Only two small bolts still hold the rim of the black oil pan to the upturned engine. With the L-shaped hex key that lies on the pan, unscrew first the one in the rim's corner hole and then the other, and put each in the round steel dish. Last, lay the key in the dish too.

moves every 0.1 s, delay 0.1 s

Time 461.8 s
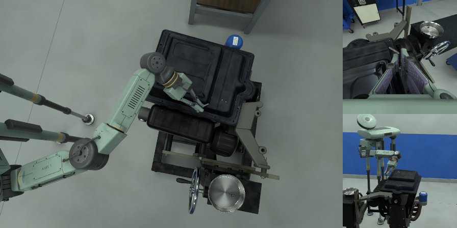C580 R523713297565557450440500420004e431686254

hold
R500501501500500500500
hold
hold
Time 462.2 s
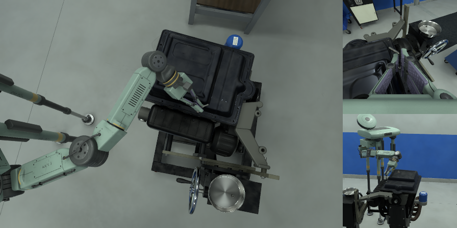C580 R524713297565557450439500421004e431686255

R500502500
R500504500
R500505500
R500505500
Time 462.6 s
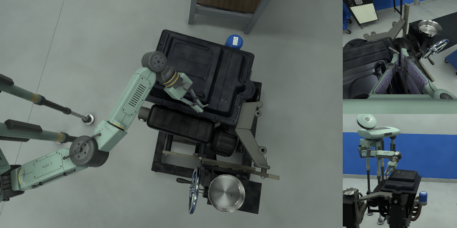C580 R524714297565557450439500421004e431687255

R500504500
R500504500
hold
hold
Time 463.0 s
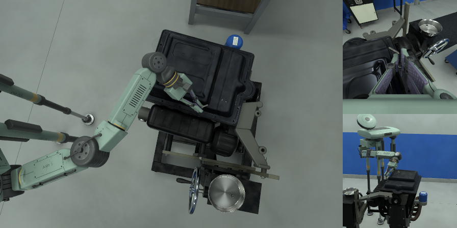C580 R523715297565557450439500421004e432687254

R500501500
hold
R500501500500497501500
R500500499500493501500
R500500499501486500500
R500500498501479500500
